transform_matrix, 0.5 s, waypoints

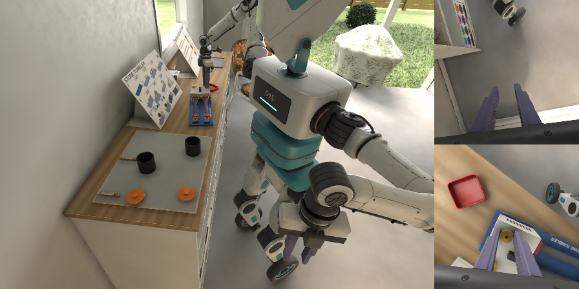R 108 -642 95, 0 0 -100, 9 100 0, 28. L 340 429 178, 0 0 -100, -82 58 0, 32. Base. Camera 640 590 750, -34 -69 -64, -90 43 2
right matrix: -0.996 0.087 0.001 0.108 0.087 0.996 -0.001 -0.642 -0.001 -0.001 -1.000 0.095; gripper: 0.028
left matrix: -0.576 -0.818 0.000 0.340 -0.818 0.576 0.003 0.429 -0.002 0.002 -1.000 0.178; gripper: 0.032
base: 0.000 0.000 0.000

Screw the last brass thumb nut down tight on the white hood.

right matrix: -0.977 -0.215 0.001 0.108 -0.215 0.977 -0.001 -0.642 -0.001 -0.001 -1.000 0.095; gripper: 0.031
left matrix: -0.576 -0.818 0.000 0.340 -0.818 0.576 0.002 0.429 -0.002 0.001 -1.000 0.178
